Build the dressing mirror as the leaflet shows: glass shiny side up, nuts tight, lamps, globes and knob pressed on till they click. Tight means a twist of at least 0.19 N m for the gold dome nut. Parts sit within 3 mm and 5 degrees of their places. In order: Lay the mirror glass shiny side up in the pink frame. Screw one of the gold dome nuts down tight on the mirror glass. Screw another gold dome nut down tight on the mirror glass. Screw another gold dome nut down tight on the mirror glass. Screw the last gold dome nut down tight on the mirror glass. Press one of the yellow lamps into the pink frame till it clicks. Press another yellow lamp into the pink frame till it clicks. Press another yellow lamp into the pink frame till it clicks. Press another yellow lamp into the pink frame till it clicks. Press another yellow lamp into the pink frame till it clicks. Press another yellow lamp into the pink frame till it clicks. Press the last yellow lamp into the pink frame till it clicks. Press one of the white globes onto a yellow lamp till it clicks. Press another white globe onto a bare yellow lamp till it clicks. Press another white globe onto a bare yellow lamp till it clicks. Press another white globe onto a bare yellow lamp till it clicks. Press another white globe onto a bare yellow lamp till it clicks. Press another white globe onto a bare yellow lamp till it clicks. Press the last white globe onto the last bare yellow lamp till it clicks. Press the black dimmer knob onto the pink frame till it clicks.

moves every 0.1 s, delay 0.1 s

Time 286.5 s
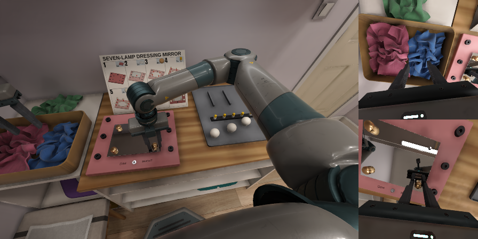C549 R473630326500600500593500536033e551558361 L357605331500600500590500543060e339556249 E481549

R501499499500434500500
R501499499500434500500
R501499499500434500500
R501499499500435500500
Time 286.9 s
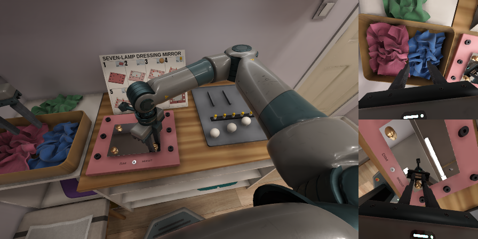C549 R473630327500600500539500592033e550555362 L357605331500600500590500543060e339556249 E481549

R501499499500452500500
R501499499500474500500
hold
R502499500501498500467
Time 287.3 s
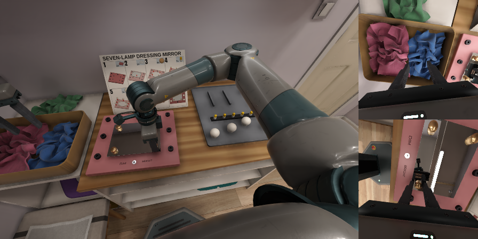C549 R473630326500600500478500598033e550554362 L357605331500600500590500543060e339556249 E481549

hold
hold
R501499500500500500500
R501499500500502500500
R501499500500518500500
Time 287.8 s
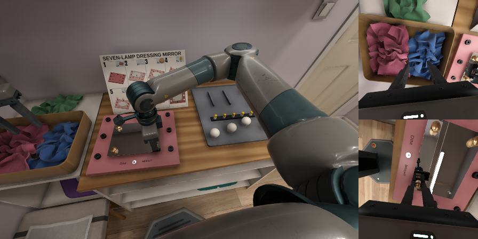C549 R474630327500600500477500597024e550554362 L357605331500600500590500543060e339556249 E481549

R501499500500539500500e500501500
R501499500500556500500
R501499500500563500500
R501499500500565500500
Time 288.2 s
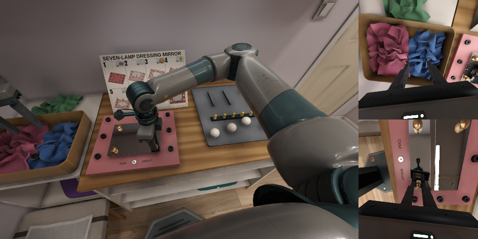C549 R473630327500600500514500599024e550555362 L357605331500600500590500543060e339556250 E481549

R501499500500565500500
R501499499500566500500
R501499499500566500500
R501499499500566500500e501504500
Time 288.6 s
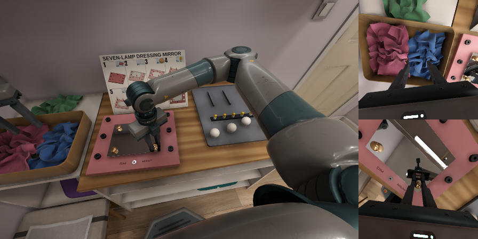C549 R473630327500600500580500559024e550557361 L357605331500600500590500543060e339556250 E481549

R501499499500565500500
R501499499500565500500
R501499499500565500500
R501499499500566500500
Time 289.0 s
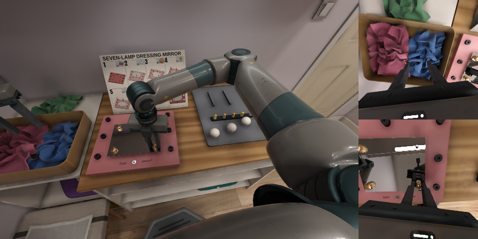C549 R473630327500600500599500484024e551559361 L357605331500600500590500543060e339556249 E481549

R501499499500566500500
R501499499500566500500
R501499500500566500500
R501500500500566500500e500506499
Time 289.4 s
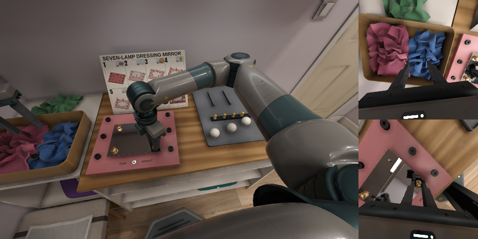C549 R473630326500600500557500418024e551562361 L357605331500600500590500543060e339556249 E481549

R502500500501566500500
R501500500501566500500
R501500500500565500500
R501499500500548500500
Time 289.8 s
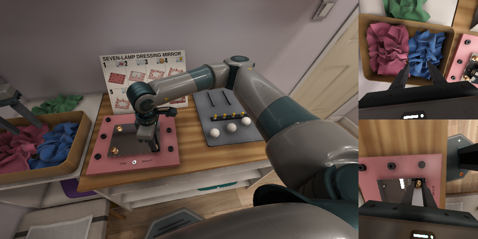C549 R474630327500600500482500402025e551564361 L357605331500600500590500543060e339556250 E481549

R501499499500527500500
hold
hold
hold
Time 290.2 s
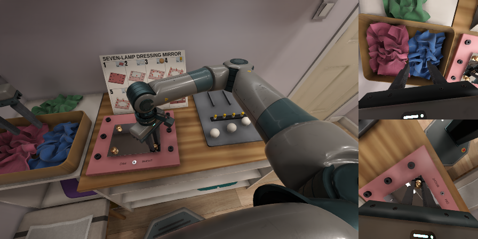C549 R473630327500600500443500418024e551566360 L357605331500600500590500543060e339556249 E481549

R501499499500501500514
hold
hold
hold
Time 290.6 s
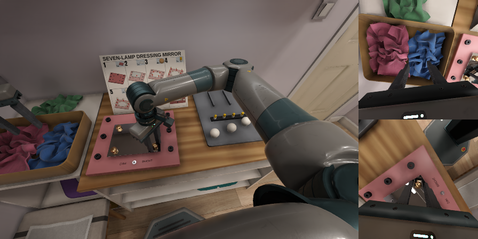C549 R473630326500600500442500418038e551566360 L357605331500600500590500543060e339556249 E481549

R501491500
R502482500
R507471501
R515466502500498500500
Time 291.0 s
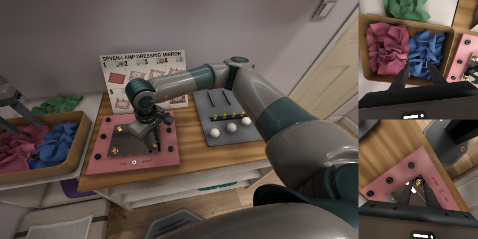C549 R474626327500600500442500418038e551565361 L357605331500600500590500543060e339556249 E481549

R526472504500492500500
R536484506500484500500
R547494509500479500500
R555498510500477500500e559496494
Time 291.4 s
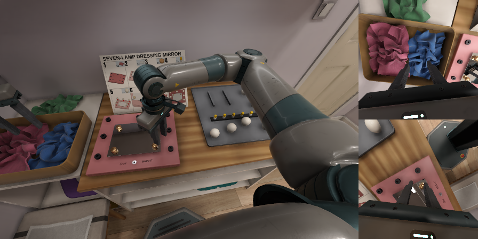C549 R483618328500600500452500412038e558559361 L357605331500600500590500543060e339556249 E481549

R560499511500477500500
R561499511500476500500
R562500511500476499500
R561500511500476499500
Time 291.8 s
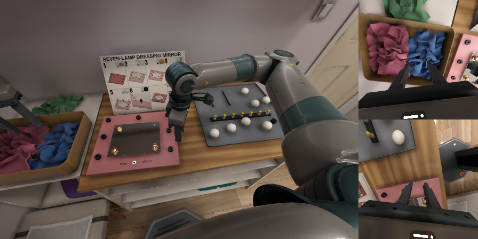C549 R503618332499600500479500402038e581558358 L357606331500600500590500543060e339556249 E481549

R561500512500477499500
R561499512500477499500
R561499512500476499500
R561499511500476499500
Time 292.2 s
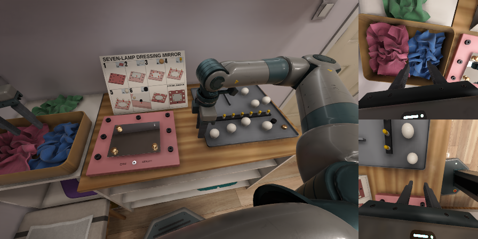C549 R524618337500600500508500400038e605558349 L357606331500600500590500543060e339556249 E481549

R561500511500476500500
R561499511500476500500
R561499512500476500500
R561499512500476499500
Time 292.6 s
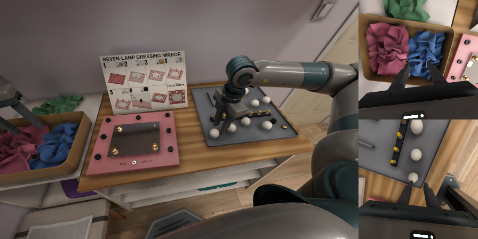C549 R545618341499600500537500407038e628557333 L357605331500600500590500543060e339556249 E481549

R561500511500476499500
R560499511501476499500
R560499511501476499500
R561499511501476499500
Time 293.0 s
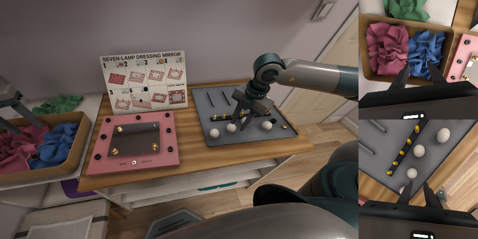C549 R567618345499600500562500421038e644554314 L357605331500600500590500543060e339556250 E481549

R561499512500476499500
R560499512500476500500
R560499511500476500500e516495463
R560499511501476499500e515497465
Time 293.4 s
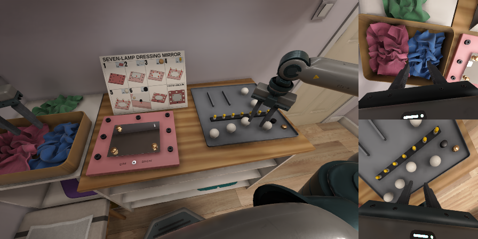C549 R588618349499600500582500443038e653551297 L357605331500600500590500543060e339556250 E481549

R558499511501477499500e511498471
R554500510501477499500e508498476
R548500509500477499500e506499482
R542501508500477499500
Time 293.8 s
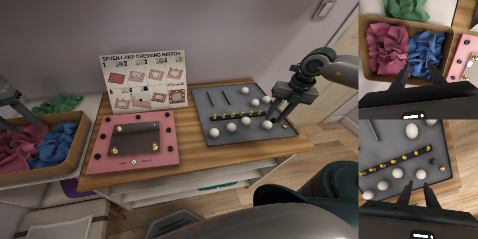C549 R608618353499600500595501468038e657548285 L357604331500600500590500543060e339556250 E481549

R536502507500476499500
R533503506501477500500
R535505506501482500500
R538507506501488499500
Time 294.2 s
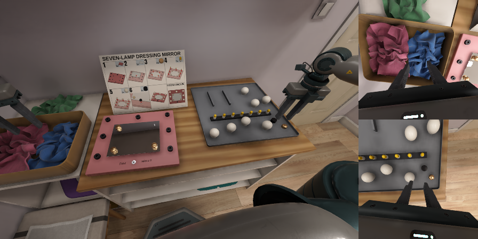C549 R621619356499600500600501496038e658548280 L357605331500600500590500543060e339556250 E481549

R537512506
R532515505500497499500
R522516503
R512513502
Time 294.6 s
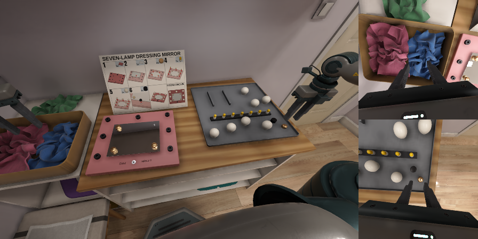C549 R633624358500600499600500504038e659547278 L357604331500600500590500543060e339556250 E481549

hold
hold
R500500499
hold
hold
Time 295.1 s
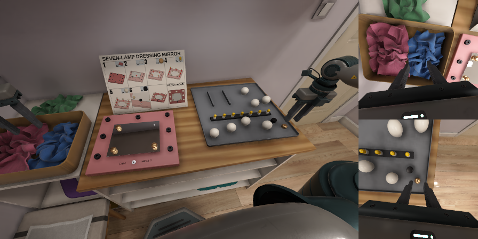C549 R635626359500600500600500504038e659547278 L357605331500600500590500543060e339556250 E481549

hold
hold
R499498498
R498498498
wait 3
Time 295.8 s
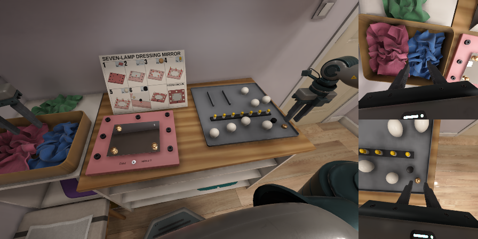C549 R635626359500600500600500504038e659547278 L357604331500600500590500543060e339556250 E481549

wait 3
R498507499
R498515500501500500500
R498524500
R499528499
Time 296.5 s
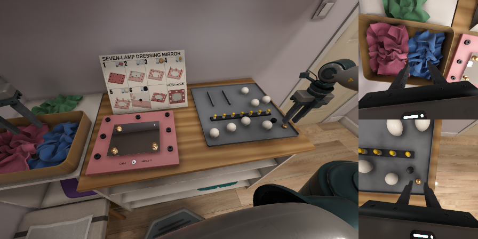C549 R634630359500600500600500504038e659547278 L357604331500600500590500543060e339556250 E481549

R499525499
R500518499
R500509499
hold
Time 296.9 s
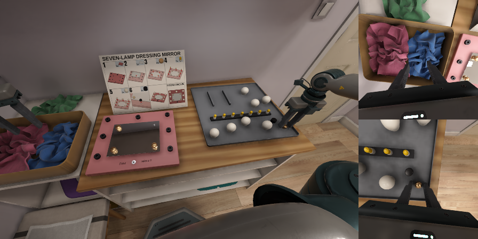C549 R634638359500600500600500504038e658548280 L357604331500600500590500543060e339556250 E481549

hold
R500499499500500500462
hold
hold
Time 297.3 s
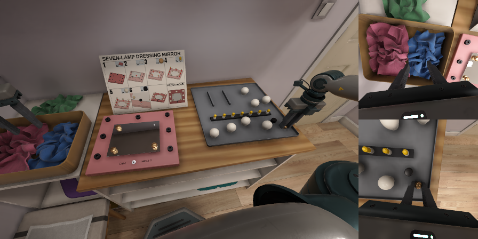C549 R634639359500600500600500504024e658548280 L357604331500600500590500543060e339556250 E481549

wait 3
R499491499
R499481499
R496465499e502502495
R492455498
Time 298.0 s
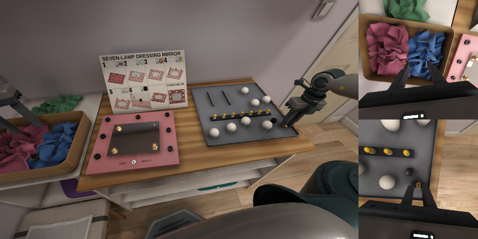C549 R634636359500600500600500504024e658547279 L357604331500600500590500543060e339556250 E481549

R481457499500497500500
R469467498500494500500
R454481498499490500500
R443491498499487500500
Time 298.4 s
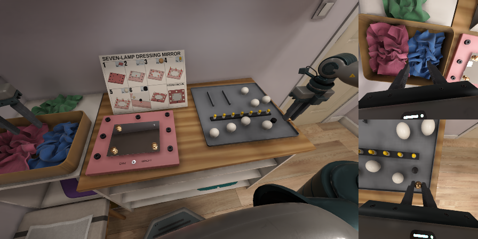C549 R629623359500600501600500507024e658548279 L357604331500600500590500543060e339556250 E481549

R436497498499486500500
R434499497500486501500
R433499497500486501500
R433499497500486501500
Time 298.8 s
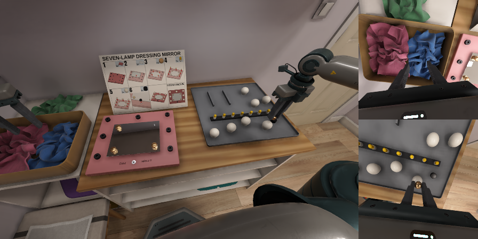C549 R608621359501600500597499523024e656549289 L357604331500600500590500543060e339556250 E481549

R432498497500486501500
R432498498500486501500
R432499497500486500500e472507552
R433499497500486500500e467505553
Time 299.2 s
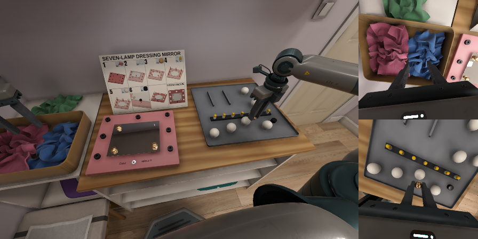C549 R584620358500600500592500539024e650552304 L357604331500600500590500543060e339556250 E481549

R433499497500486500500e462504554
R433499497500486501500
R432499497500486501500
R433498498500486501500
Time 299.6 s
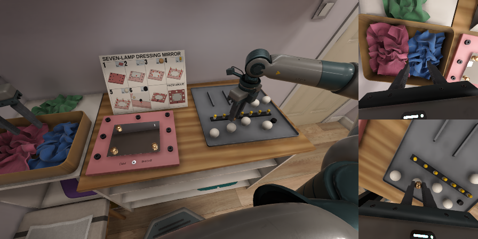C549 R560621358501600500584499554024e637554322 L357605331500600500590500543060e339556250 E481549

R433499498500486500500
R433499498500486500500
R433499497500486501500e440504542
R433498497500486501500e439503538
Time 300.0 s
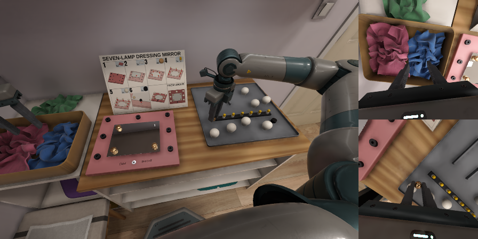C549 R537621357501600500574500568024e619557340 L357605331500600500590500543060e339556249 E481549

R433499497500486501500e438502534
R433499497500485501500e433501531
R433499498501485501500
R434499498501485501500
